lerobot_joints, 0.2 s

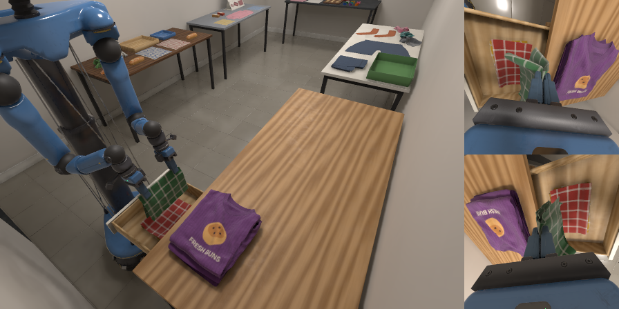R joints -20 4 115 -5 -97 -72, 499 -87 982, 37 4 -93, -93 1 -37, 7. L joints -20 4 114 -6 -97 -72, 500 87 980, 37 -3 -93, 93 0 37, 6. Torso joints 767. Base. Camera 1184 -384 1798, -43 59 -68, 83 56 -4
{"right_j1.pos": -19.6, "right_j2.pos": 3.6, "right_j3.pos": 114.7, "right_j4.pos": -5.0, "right_j5.pos": -96.9, "right_j6.pos": -71.9, "right_grip.pos": 7, "left_j1.pos": -20.0, "left_j2.pos": 3.9, "left_j3.pos": 114.2, "left_j4.pos": -5.6, "left_j5.pos": -97.1, "left_j6.pos": -72.0, "left_grip.pos": 7, "t1.pos": 766.8, "forward.pos": 0.0, "left.pos": 0.0, "turn_left.pos": 0.0}

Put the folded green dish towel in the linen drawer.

{"right_j1.pos": -18.9, "right_j2.pos": 4.5, "right_j3.pos": 112.2, "right_j4.pos": -4.4, "right_j5.pos": -96.6, "right_j6.pos": -72.3, "right_grip.pos": 8, "left_j1.pos": -19.5, "left_j2.pos": 4.7, "left_j3.pos": 111.7, "left_j4.pos": -4.6, "left_j5.pos": -96.7, "left_j6.pos": -74.5, "left_grip.pos": 5, "t1.pos": 766.8, "forward.pos": 0.0, "left.pos": -0.1, "turn_left.pos": 0.0}
